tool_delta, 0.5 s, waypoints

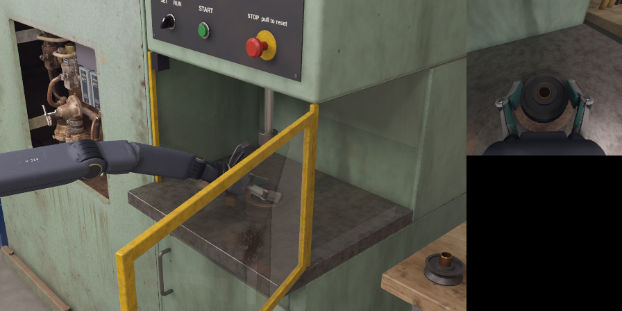R 95 730 1437, 85 43 30, 33 0 -94, 76. Camera 757, 0 40 92, 100 0 0

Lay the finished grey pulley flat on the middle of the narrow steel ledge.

R522500490500501500490
